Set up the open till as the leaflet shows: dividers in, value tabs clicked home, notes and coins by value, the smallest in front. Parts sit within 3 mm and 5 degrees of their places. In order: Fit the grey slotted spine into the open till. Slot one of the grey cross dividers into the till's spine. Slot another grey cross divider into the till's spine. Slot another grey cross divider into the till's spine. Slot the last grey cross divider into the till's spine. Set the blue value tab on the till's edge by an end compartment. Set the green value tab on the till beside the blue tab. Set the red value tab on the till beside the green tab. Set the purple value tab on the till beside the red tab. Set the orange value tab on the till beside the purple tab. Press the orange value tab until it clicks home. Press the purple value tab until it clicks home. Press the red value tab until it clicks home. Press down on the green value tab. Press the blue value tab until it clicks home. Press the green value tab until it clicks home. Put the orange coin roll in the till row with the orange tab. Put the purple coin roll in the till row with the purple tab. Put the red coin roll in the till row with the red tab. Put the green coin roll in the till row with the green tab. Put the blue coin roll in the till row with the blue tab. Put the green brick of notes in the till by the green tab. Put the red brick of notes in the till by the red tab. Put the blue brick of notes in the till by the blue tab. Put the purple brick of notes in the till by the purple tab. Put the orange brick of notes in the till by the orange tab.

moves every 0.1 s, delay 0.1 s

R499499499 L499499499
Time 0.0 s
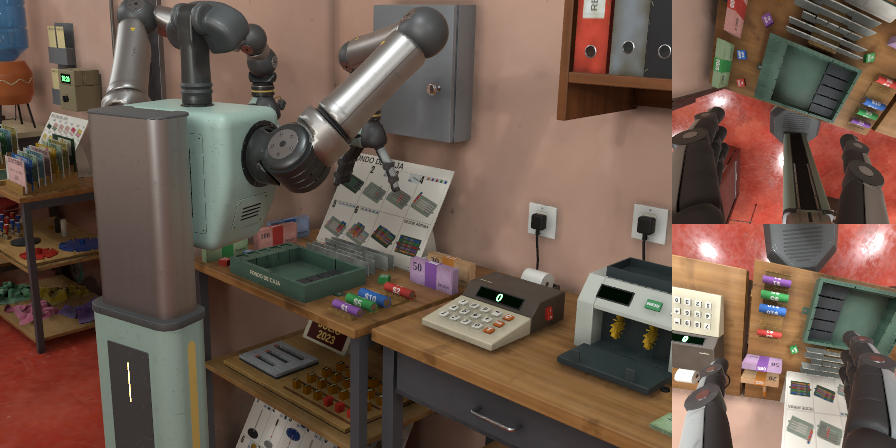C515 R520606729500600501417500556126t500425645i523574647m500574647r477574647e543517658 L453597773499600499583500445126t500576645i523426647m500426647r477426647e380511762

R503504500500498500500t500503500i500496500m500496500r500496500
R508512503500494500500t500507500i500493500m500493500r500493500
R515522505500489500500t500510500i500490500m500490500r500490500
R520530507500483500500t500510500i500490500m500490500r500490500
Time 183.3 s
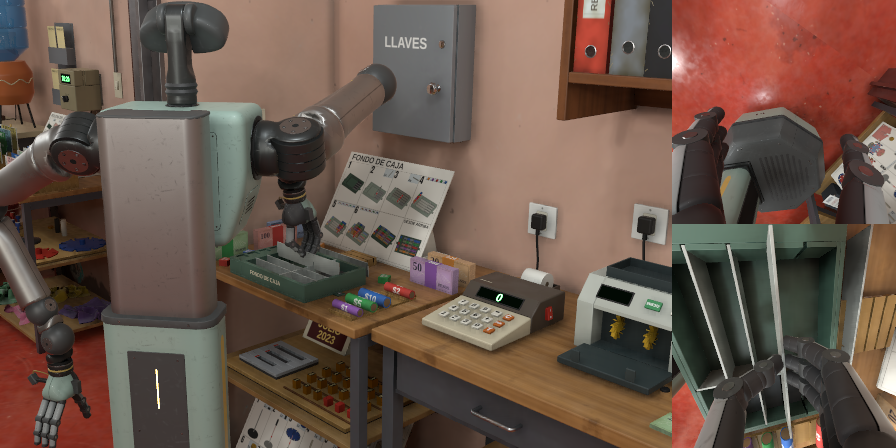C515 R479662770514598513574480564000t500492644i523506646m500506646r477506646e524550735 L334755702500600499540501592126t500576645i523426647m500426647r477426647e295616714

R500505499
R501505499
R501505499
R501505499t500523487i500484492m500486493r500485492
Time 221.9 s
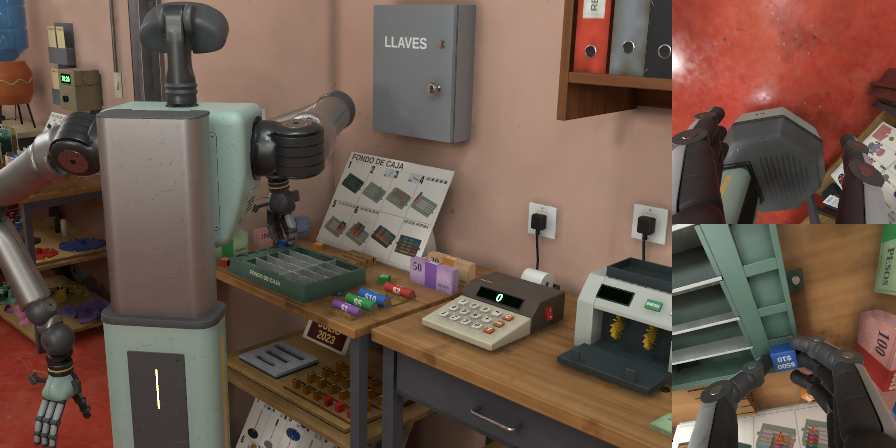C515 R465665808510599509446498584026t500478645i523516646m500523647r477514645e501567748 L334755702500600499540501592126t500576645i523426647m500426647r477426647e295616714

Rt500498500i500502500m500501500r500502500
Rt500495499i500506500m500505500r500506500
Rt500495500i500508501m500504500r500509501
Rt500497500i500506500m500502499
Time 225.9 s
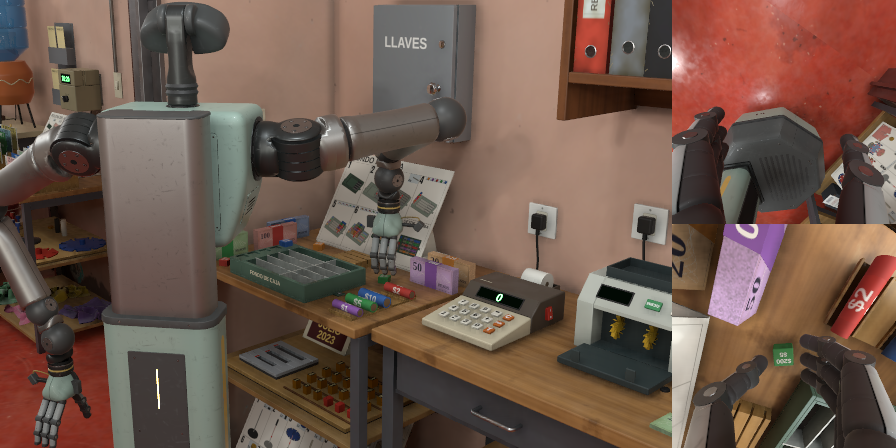C515 R535669760500600500466500406036t500472645i523526646m500526647r477526647e560565699 L334754702500600499540501592126t500576645i523426647m500426647r477426647e295616714

hold
hold
R500507499500501500500
R499514499500502500500
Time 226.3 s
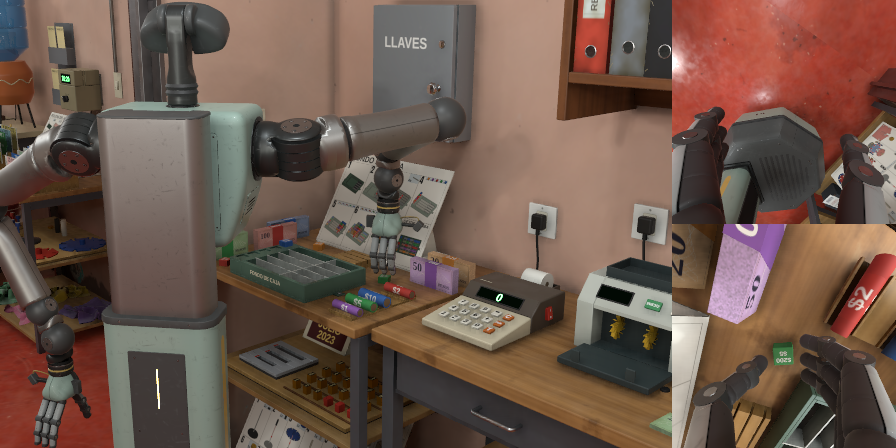C515 R535669760500600500466500406036t500472645i523526646m500526647r477526647e560565699 L334754702500600499540501592126t500576645i523426647m500426647r477426647e295616714

R500515499
R500512500
R500507499
hold
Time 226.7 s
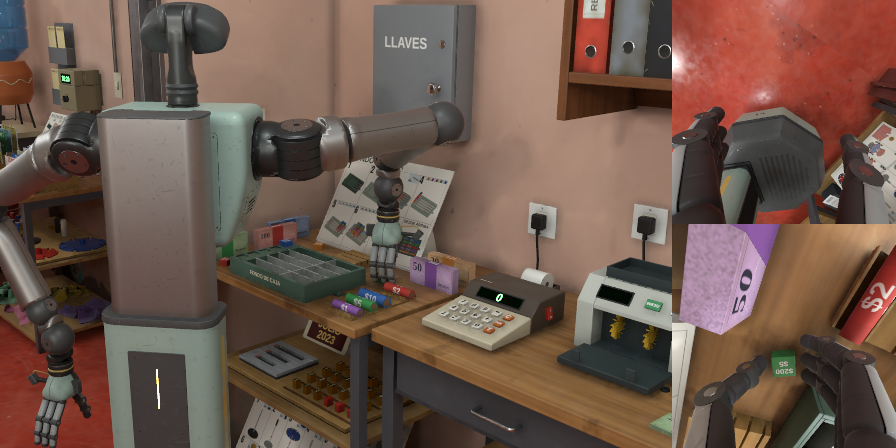C515 R535676760500600499464499407036t500472645i523526646m500526647r477526647e560568701 L334754702500600499540501592126t500576645i523426647m500426647r477426647e295616714

hold
hold
R498499499t500504500i500497500m500497500r500496500
R497499499t500505500i500494500m500495500r500495500
Rt500505500i500491500r500495500
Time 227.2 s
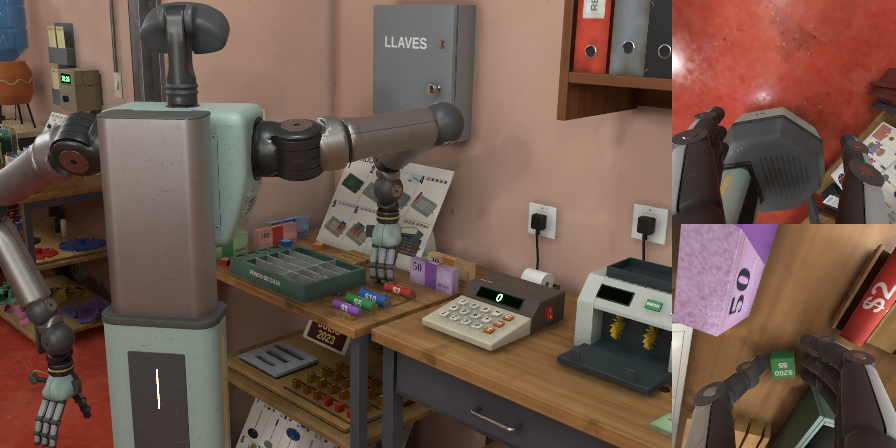C515 R534676760500600500464500407036t500472645i523526646m500526647r477526647e560568701 L334754702500600499540501592126t500576645i523426647m500426647r477426647e295616714

Rt500505500i500496500m500495500r500495500
R499500499t500505500i500496500m500495500r500495500
Rt500503500i500500501m500498500r500499500
Rt500510497i500496499m500495499r500496499
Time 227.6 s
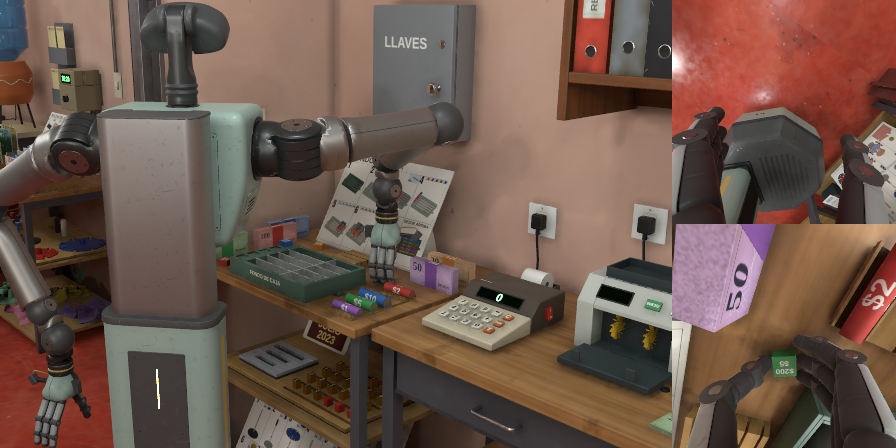C515 R534676760500600500464500407026t500477645i523519646m500521647r477520647e559568701 L334754702500600499540501592126t500576645i523426647m500426647r477426647e295616714

R500497499501501500500t500519492i500491497m500490497r500491497
R501487499500504500500t500523490i500489496m500488496r500489496
R502475500500508500500t500518492i500493497
R499464502500516500500t500517493i500496499m500485495r500488496
